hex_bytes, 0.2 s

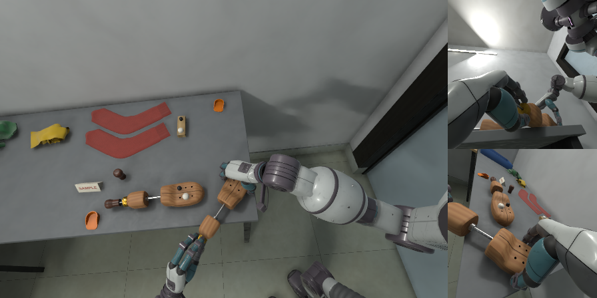R -14 785 293, -6 100 4, -83 -7 55, 77, tips 21 7 153, 30 105 155, 6 104 154. L -144 784 94, 55 0 84, 18 98 -11, 26, tips 21 -34 153, 34 -80 155, 9 -81 154. Base. Camera 813, -7 87 49, 100 8 0

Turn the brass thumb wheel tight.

8008008008008008007AC8008008008008008008008008007FE804802802806A88E567F389D83481379C81D8027B4825800800800
